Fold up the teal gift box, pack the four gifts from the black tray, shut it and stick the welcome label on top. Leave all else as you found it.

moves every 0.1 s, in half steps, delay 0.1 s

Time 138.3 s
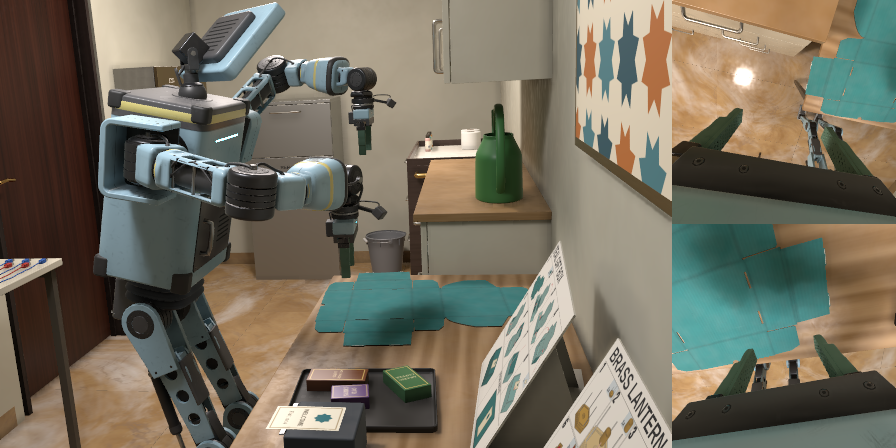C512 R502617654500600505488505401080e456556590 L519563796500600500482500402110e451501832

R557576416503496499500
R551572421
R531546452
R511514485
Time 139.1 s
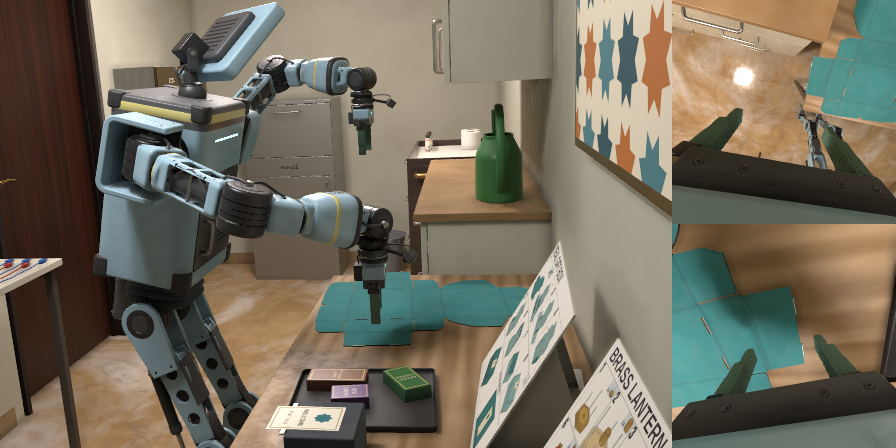C512 R516635634501600507490507401080e453563589 L519563796500600500482500402110e451501832

hold
L499502508500498500500
L497504518500494500500
L495508528500490500500
L493512538501486498500
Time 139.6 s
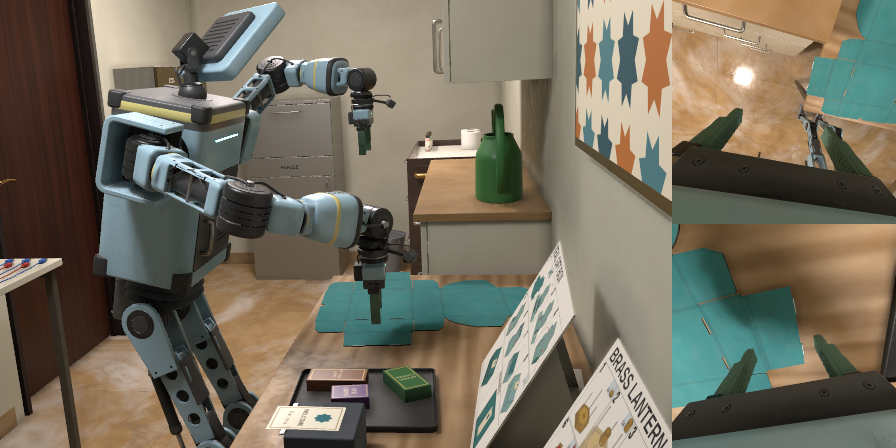C512 R516635634501600507491507401080e453563589 L519563797500600500483500401110e451502833

L489518547499482497500
L484524554498480499500e470528529
L480532559499478502500e469530528
L478540558499476502500
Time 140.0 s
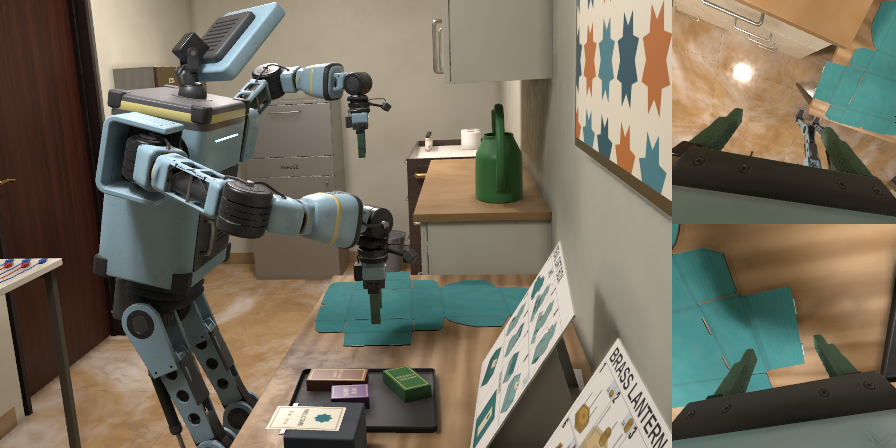C512 R516635634501600507490507401080e453563589 L516567807501600499496499400110e445507838

R500502500 L476552553497474503500
L477558545495474502500
L477568534494476504500
L478576521495480507500e486576522
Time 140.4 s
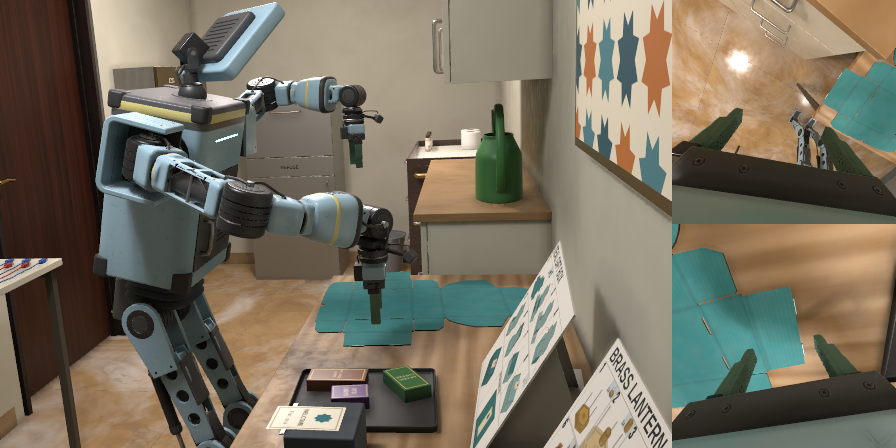C512 R516635634501600507490507401080e453563589 L512577818500600496515496401110e439518845

L482582506495482507500e490582518
L489586489493486506500e502584510
L498588473491492505500e514588504
L508588460491498505500e525594493
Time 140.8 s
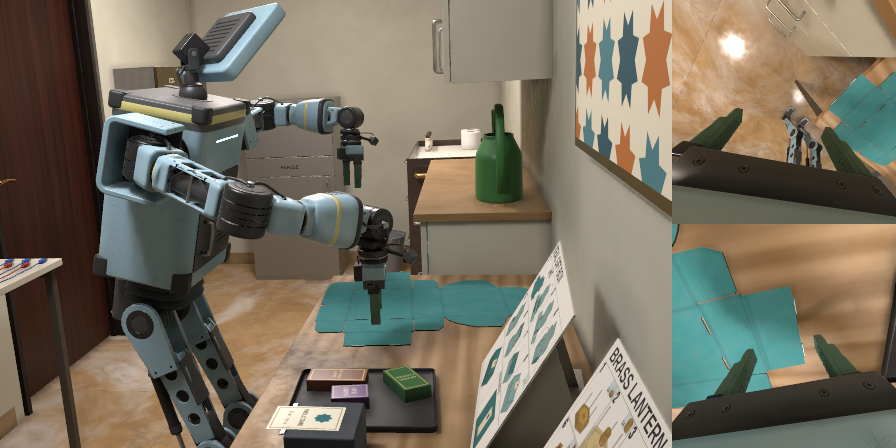C512 R515636634500600507490507401080e453563589 L508595820497600491528492404110e437535849

L517590444491504505500e534592486
L528580429493510501500e544580477
L530568419494512500500e549570471
L531562411496516498500e557564463
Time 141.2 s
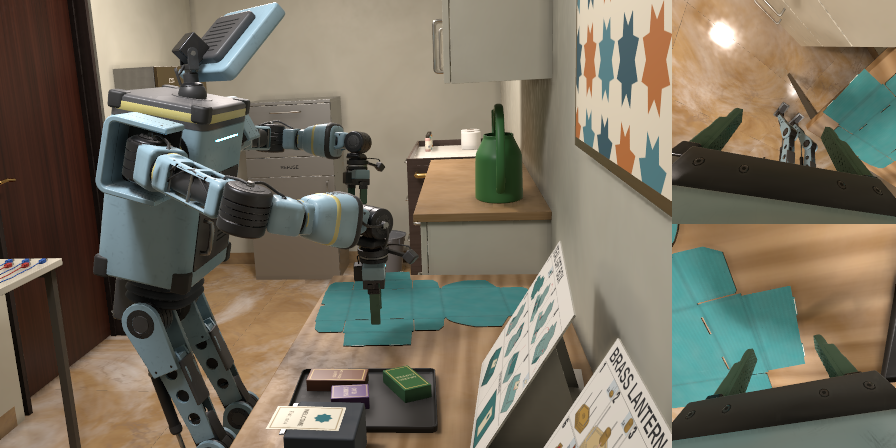C512 R516635634501600507491507401080e453563589 L512613808494599485526487404110e444554846

L533552407499518497500e558552459
L533538407502518494500e560540456
L531530411502520494500e558530455
L529522415505520493500e556522454
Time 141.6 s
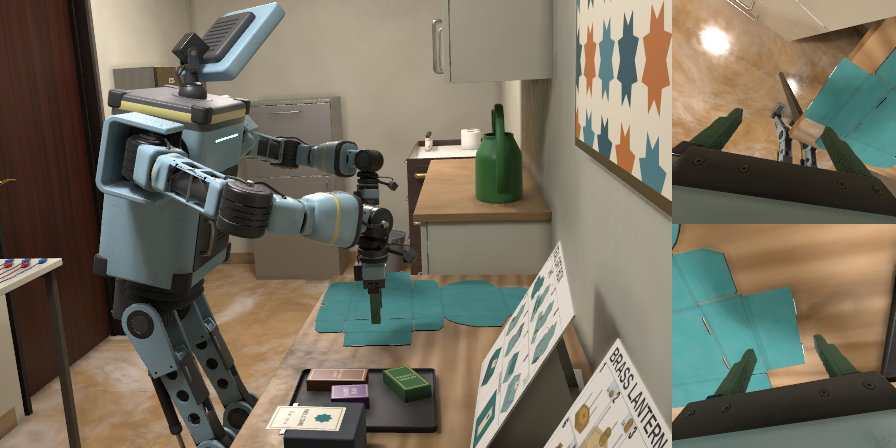C512 R516635634501600507490507401080e453563589 L519624789493599485514486402110e457566837

L526514422505518493500e551514456
L522508431505516493500e545508460
L520504443505516493500e538502466
L516502452505514493500e532500470
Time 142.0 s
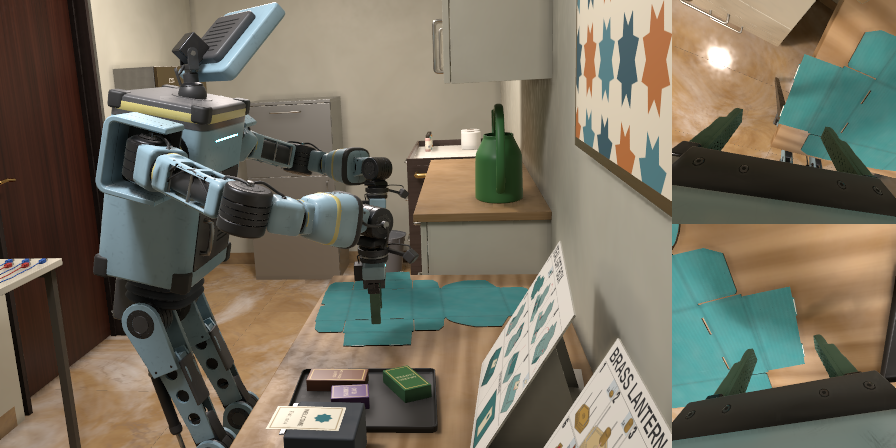C512 R516635634501600507490507401080e453563589 L524627774495599489501489401110e468570828

L513500464505510493500e523500477
L507500477503506497500e515500485
L503500488501504498500e508500492
L502500494e503500497
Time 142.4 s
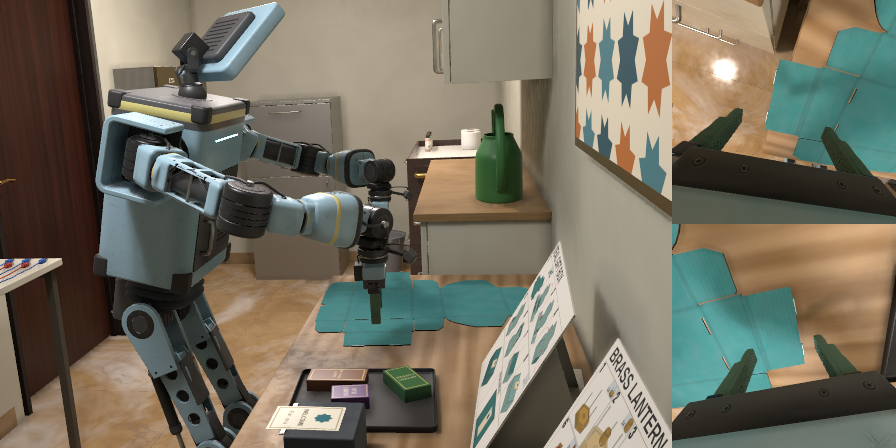C512 R516635634501600507490507401080e453563589 L527628764499600493492493401110e474570823

L501500498
hold
hold
R500536504 L499554497500500500470
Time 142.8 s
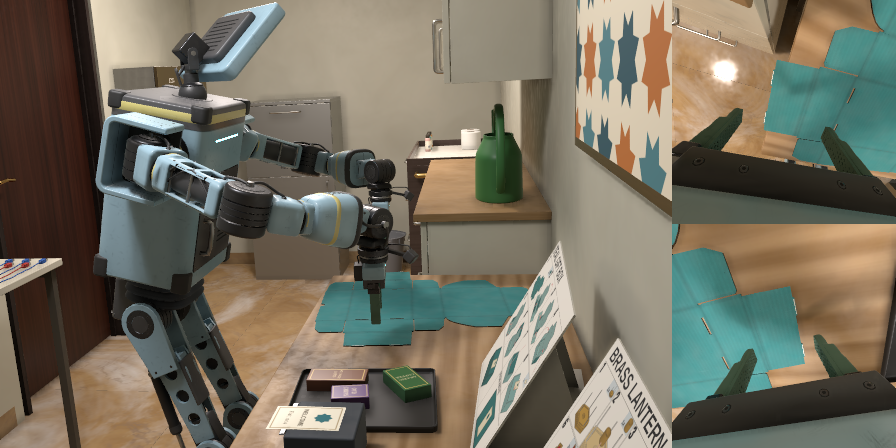C512 R516636634501600507490507401080e453563589 L527628763499600493490493401110e474570822

R498572510 L500604496
R498578510 L497614497502500501500
R501552507e505520515 L499584497
R498534504e502510510 L496554498
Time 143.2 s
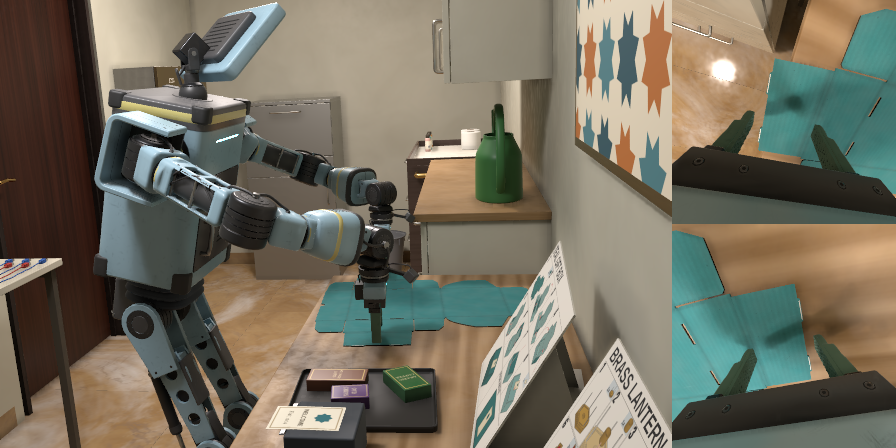C512 R516648635500600507490507401080e454569592 L528646762499600493491493401080e473577819

R499522502e501508507 L496532498
R500512500 L500514500
hold
hold
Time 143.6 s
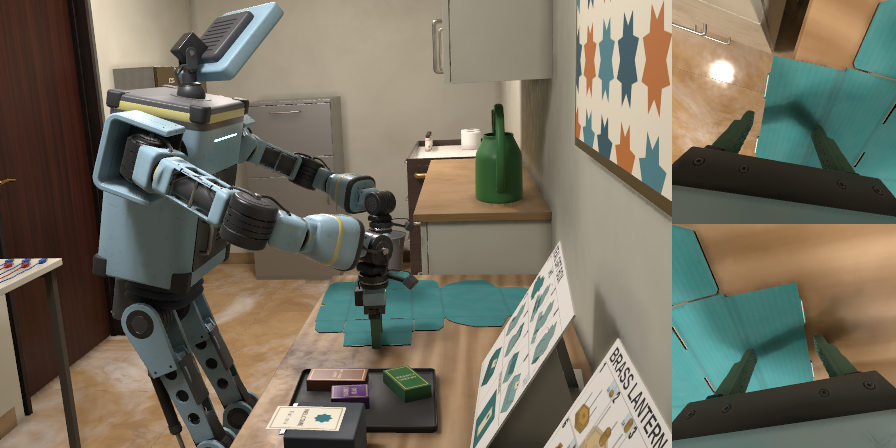C512 R515651636501600506490506401080e455570594 L527651762500600493490493401080e473579818

R501504503 L501502498
R501500507 L502492494
R504498517 L501492483
R501498524 L500494474
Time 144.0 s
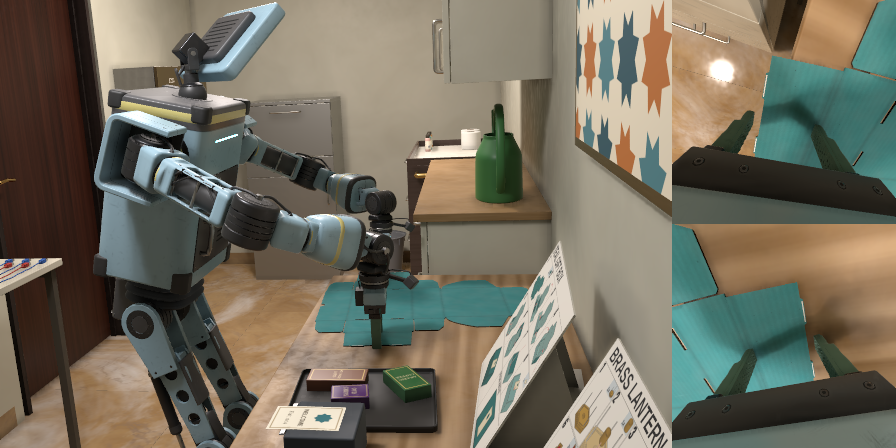C512 R516651636500600505490505401080e455570594 L527650761499600493491493401080e473579818

R483496510503502499500 L493494471500502500500
R461494490503506499500 L485492463500506500500
R439492474504508500500 L472490447498510499500
R429490468504508500500 L467488438497512501500e511502483
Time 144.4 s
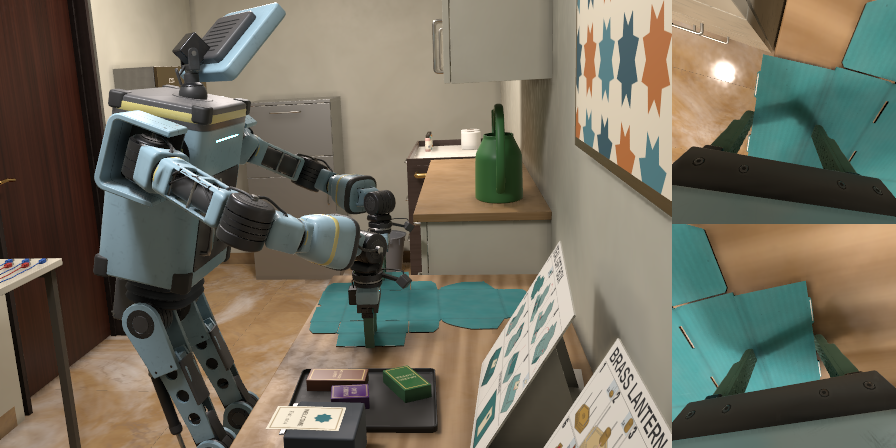C512 R510650635501600505487505401081e453570591 L525649756499600495488495401081e474580815

R444480479504508500500 L473482445
R467470497 L483472458496506500500
R489462517 L489464465
R498460530e509480499 L491460466
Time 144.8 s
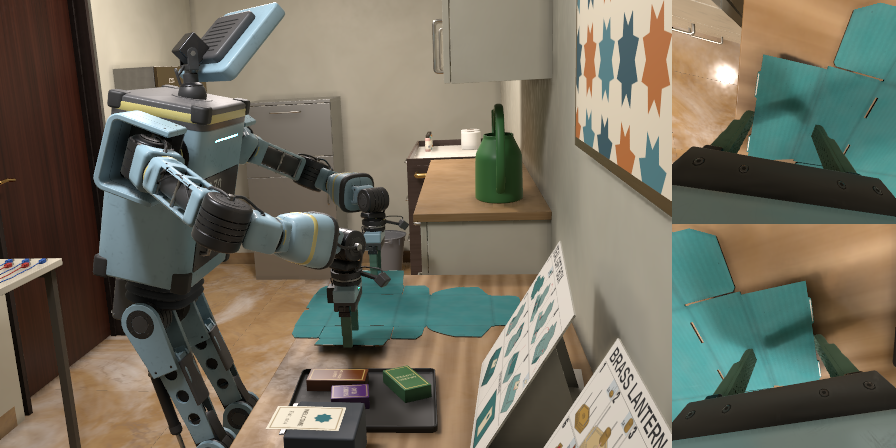C512 R501646630501600506482506402081e443567581 L521646748500600496483496401081e477580813

R503462538 L491462459
R505466544504500500500 L491466455
R506472548 L490474452
R505482544 L492486458
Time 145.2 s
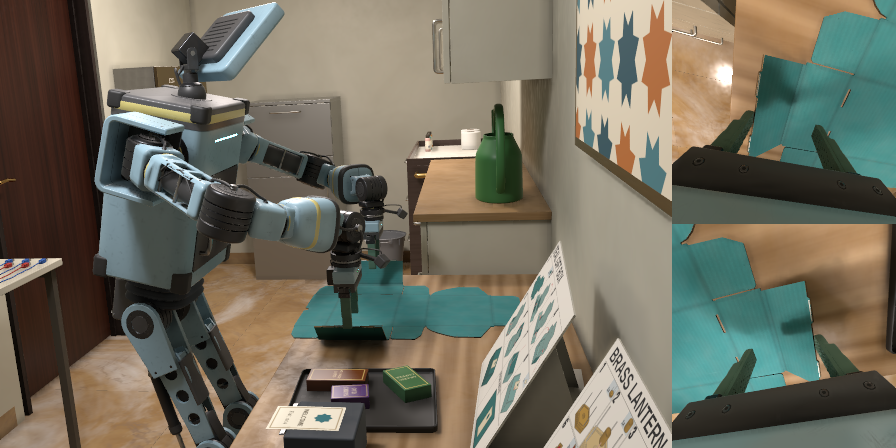C512 R501636635501600504482504402082e446563582 L520636742500600496483496402081e479578810

R500504515 L495506485
R494524482 L503524519
R490528457 L506528542
R496520459 L512520540
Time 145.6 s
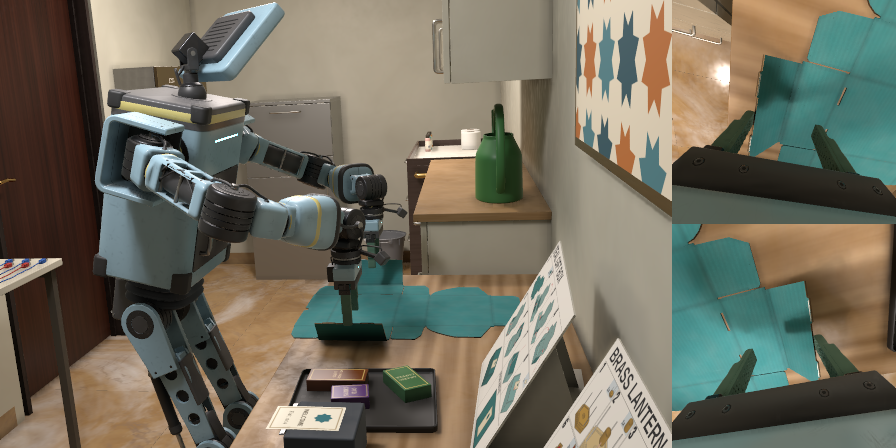C512 R501636635501600504482504402081e446563582 L520635742500600496483496402081e480578810

R538504498 L537506490
R583498546 L563500429e547502420
R610504564 L581506402
R610518553e579510596 L585518412
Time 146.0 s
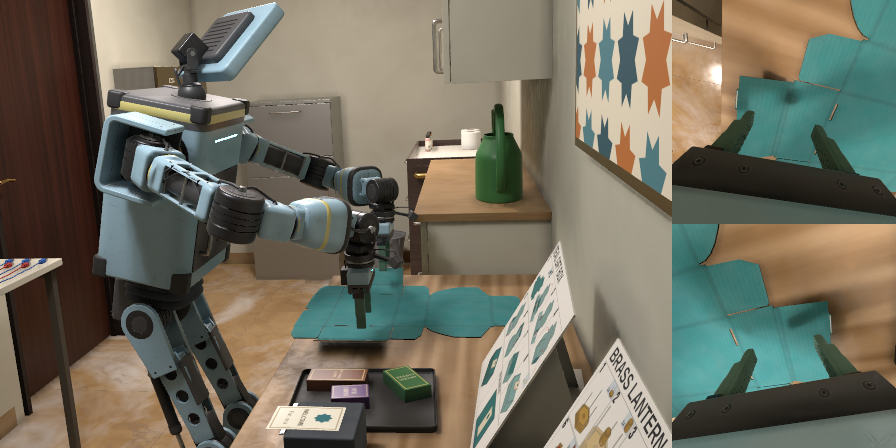C512 R512638637501600507482507402080e450564586 L530638736499600493482493402080e482578805

R588544533 L568544437
R562562518 L550564463
R530560506 L527560483
R512536503 L509538493
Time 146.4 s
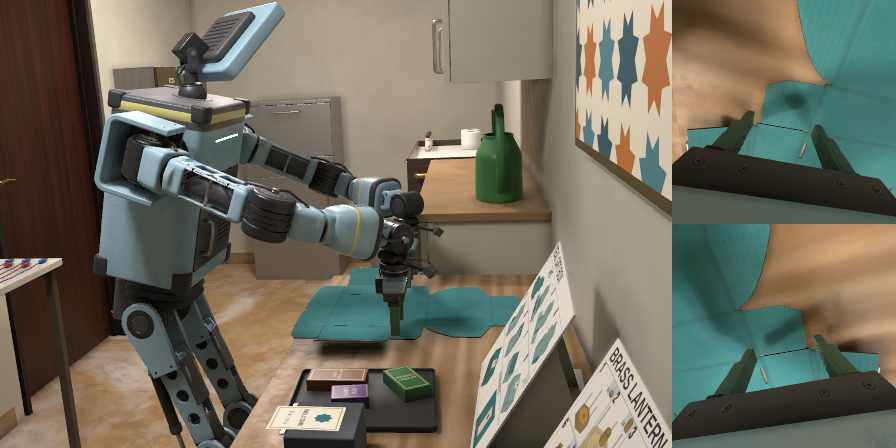C512 R529648644500600508482508402080e463569605 L543648725498600493483493402080e489580783

R501518498 L500518500
hold
hold
R502504501 L501502503
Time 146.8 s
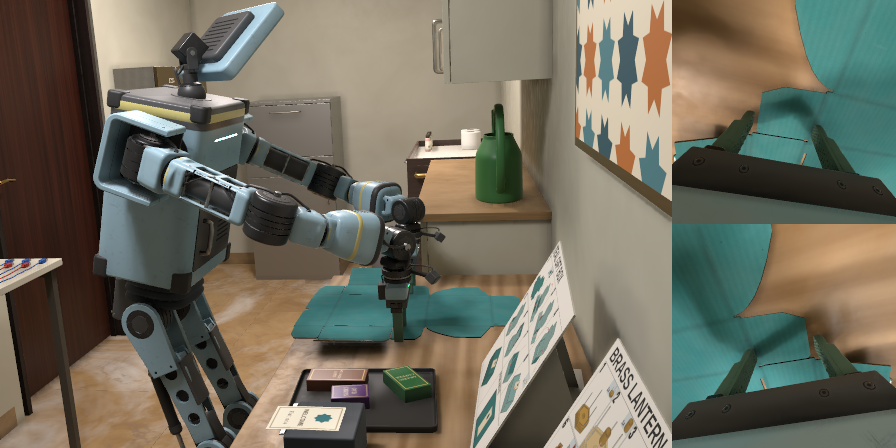C512 R529651644502600507482507402080e463571608 L544650724500600493482494402080e489582780

R505500504 L506498500499500502500
R507498514 L506498492
R508498523 L500496480
R504494517 L497494486
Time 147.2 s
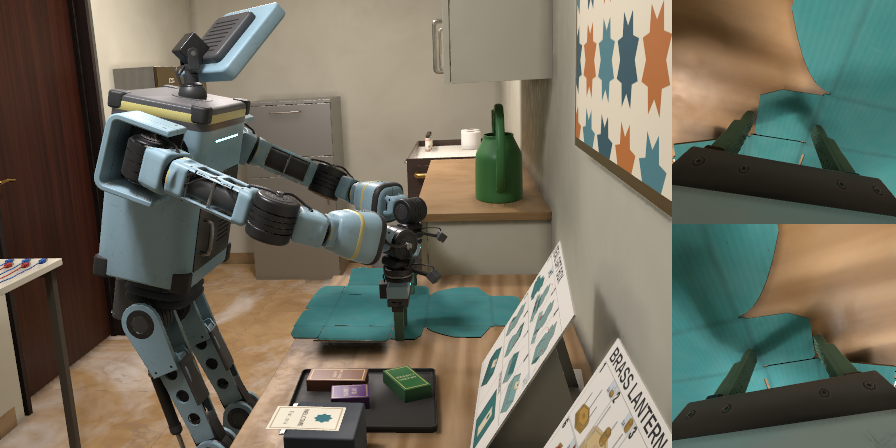C512 R530651646501600507482507402081e464572609 L545650723499600493482493402080e490581779

R501488513 L497488488
R501478513 L497480486
R502470516 L496472483
R503464523 L494464478
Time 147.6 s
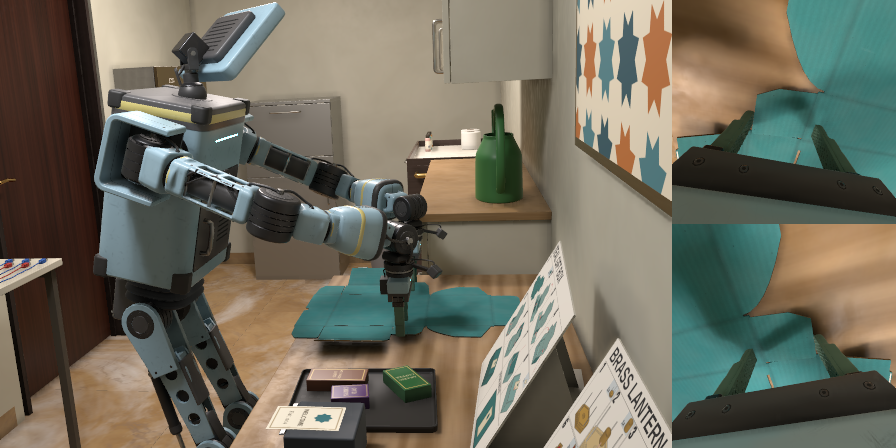C512 R531647646501600506482506402081e465571609 L545647722499600495483495402081e490580778

R504462528 L495460472
R504462536e511478505 L493462465
R506466542 L492466458
R507474544507500499500 L491474455490502502500
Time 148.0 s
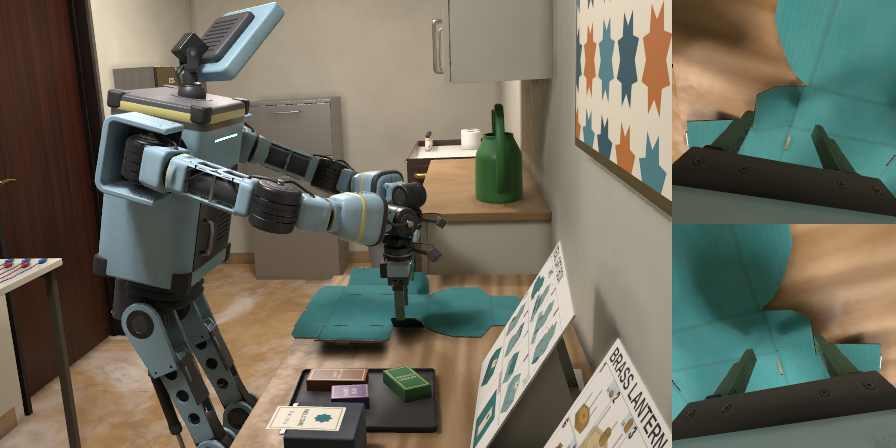C512 R531640649501600505482505402081e466566609 L544639719499600495483495402081e492577777

R506482537510500498488 L493482465490500502488
R506486533514500497500 L495486470488500502500e502494496
R506496533514500497478 L492494466486500503482
R506506533514500497500 L493506465486500503500
